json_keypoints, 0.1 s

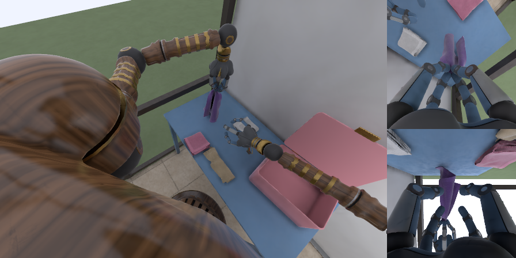R 599 120 955, 31 85 -42, -56 52 64, 60, tips 0 -39 179, 40 0 179, 0 40 179, -39 0 179. L 704 294 1112, 0 -1 -100, -91 41 0, 7, tips 0 12 180, 17 -1 180, 1 -14 179, -15 -1 179. Base. Head 35 58. Camera 94 41 1683, 43 30 -85, 57 -82 0
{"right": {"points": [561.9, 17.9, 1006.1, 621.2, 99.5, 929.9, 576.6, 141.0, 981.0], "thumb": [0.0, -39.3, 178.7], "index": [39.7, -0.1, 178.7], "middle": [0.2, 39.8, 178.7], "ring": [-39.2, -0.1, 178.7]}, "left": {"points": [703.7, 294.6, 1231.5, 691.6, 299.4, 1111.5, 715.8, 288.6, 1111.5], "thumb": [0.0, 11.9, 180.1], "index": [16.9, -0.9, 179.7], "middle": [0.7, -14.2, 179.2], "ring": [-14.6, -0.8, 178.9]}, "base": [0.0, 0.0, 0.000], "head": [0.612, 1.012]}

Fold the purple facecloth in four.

{"right": {"points": [562.0, 18.0, 1005.9, 621.4, 99.5, 929.7, 576.6, 141.1, 981.0], "index": [40.2, -0.1, 178.6], "middle": [0.2, 40.1, 178.8], "ring": [-39.5, -0.1, 178.8]}, "left": {"points": [704.5, 295.1, 1232.5, 695.8, 299.7, 1112.5, 712.8, 289.1, 1112.5], "thumb": [0.0, 1.7, 174.6], "index": [2.8, 0.1, 171.9], "middle": [0.0, -2.0, 172.8], "ring": [-2.6, -0.3, 172.4]}, "base": [0.2, 0.0, 0.000], "head": [0.611, 1.012]}
